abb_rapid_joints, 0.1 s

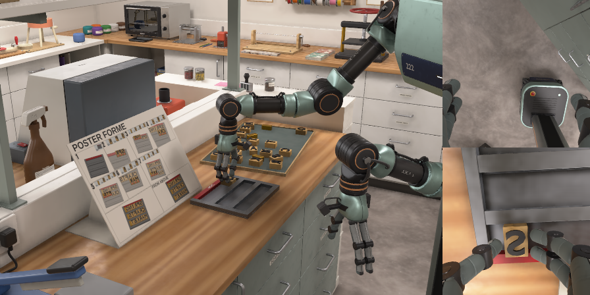R joints 32 12 60 11 -93 -50, 579 -341 37, 0 2 -100, 72 69 1, 33, tips 0 -26 146, 12 25 147, -12 24 147. L joints 18 8 96 9 -114 91, 498 282 106, 0 0 -100, 0 -100 0, 126, tips 0 75 145, 12 -74 147, -12 -74 147. Torso joints 846. Base. Camera 1083 1213 760, -28 -89 -36, -96 29 0
T_ROB_R: MoveAbsJ [32.2,12.2,60.1,11.2,-93.0,-49.9], vmax, fine, tool0;
T_ROB_R: g_MoveTo 33.0;
T_ROB_R: Set_thumb [0.0,-25.6,145.9];
T_ROB_R: Set_index [11.5,24.5,146.8];
T_ROB_R: Set_middle [-11.5,24.5,146.8];
T_ROB_L: MoveAbsJ [17.5,8.2,96.4,8.6,-113.8,91.0], vmax, fine, tool0;
T_ROB_L: g_MoveTo 126.1;
T_ROB_L: Set_thumb [0.0,75.1,145.4];
T_ROB_L: Set_index [11.5,-74.1,146.5];
T_ROB_L: Set_middle [-11.5,-74.1,146.5];
Set_torso [846.1];
Set_base [0.0,0.0,0.0];

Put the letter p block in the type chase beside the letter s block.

T_ROB_R: MoveAbsJ [32.1,13.3,63.7,12.2,-96.5,-47.7], vmax, fine, tool0;
T_ROB_R: Set_thumb [0.0,-25.4,146.0];
T_ROB_R: Set_index [11.5,24.8,146.8];
T_ROB_R: Set_middle [-11.5,24.7,146.8];
Set_base [0.0,-0.2,0.0];
